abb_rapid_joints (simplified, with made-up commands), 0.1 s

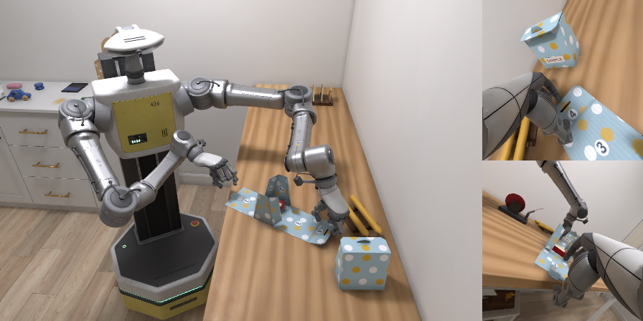R joints 67 6 -93 127 -7 -104 93, 404 208 860, 44 25 -86, 75 43 50, 38, tips 13 13 128, 16 88 129, 7 47 80, -11 43 71. L joints 70 68 -73 92 69 -66 59, 729 400 846, -20 -5 -98, -95 -25 20, 27, tips 15 -21 122, 17 -81 123, 7 -47 80, -11 -43 71. Torso joints 594. Base. Camera 1357 -180 1643, -76 35 -55, 43 90 -1
T_ROB_R: MoveAbsJ [67.0,5.9,-92.8,126.6,-7.1,-104.2,93.2], v10, fine, tool0;
T_ROB_R: g_MoveTo 38.2;
T_ROB_R: Set_thumb [13.0,13.1,127.8];
T_ROB_R: Set_index [15.8,87.9,128.7];
T_ROB_R: Set_middle [6.7,47.1,80.1];
T_ROB_R: Set_ring [-10.9,43.5,71.2];
T_ROB_L: MoveAbsJ [70.2,68.4,-73.4,91.9,69.3,-66.1,58.9], v10, fine, tool0;
T_ROB_L: g_MoveTo 27.3;
T_ROB_L: Set_thumb [14.8,-20.6,122.1];
T_ROB_L: Set_index [16.7,-81.2,123.4];
T_ROB_L: Set_middle [6.8,-47.2,80.3];
T_ROB_L: Set_ring [-10.7,-43.4,71.2];
Set_torso [593.8];
Set_base [0.0,0.0,0.0];

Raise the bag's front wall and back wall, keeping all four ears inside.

T_ROB_R: MoveAbsJ [66.9,5.9,-92.9,126.6,-7.0,-104.3,93.2], v30, fine, tool0;
T_ROB_R: g_MoveTo 37.7;
T_ROB_R: Set_thumb [12.8,13.2,127.7];
T_ROB_R: Set_middle [6.7,47.1,79.9];
T_ROB_R: Set_ring [-10.9,43.5,71.3];
T_ROB_L: MoveAbsJ [69.6,69.6,-73.2,95.2,68.6,-66.7,61.0], v150, fine, tool0;
T_ROB_L: Set_thumb [14.8,-19.9,122.4];
T_ROB_L: Set_index [16.1,-81.2,123.3];
T_ROB_L: Set_middle [6.8,-47.2,79.5];
T_ROB_L: Set_ring [-10.7,-43.4,71.9];
